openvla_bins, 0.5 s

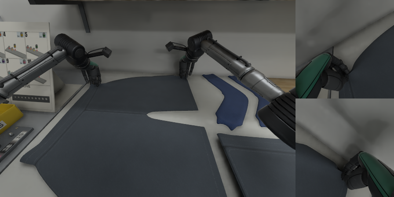R 176 -114 622, 0 79 62, 9 -61 79, 0, tips 14 46 121, 17 60 125, 3 59 124, -12 54 122, -28 56 109. L -238 -68 563, 0 78 62, 17 61 -77, 0, tips 15 -46 121, 22 -58 125, 4 -58 124, -13 -55 122, -28 -56 109. Base. Head 0 17. Camera 1110, 0 -79 -62

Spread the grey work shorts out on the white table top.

127 121 108 141 129 129 0 128 128 128 128 128 128 128 127 128 128 128 128 128 127 128 128 121 112 140 130 132 0 128 128 128 128 129 128 128 129 128 128 130 128 129 129 128 128 128 128 128 128
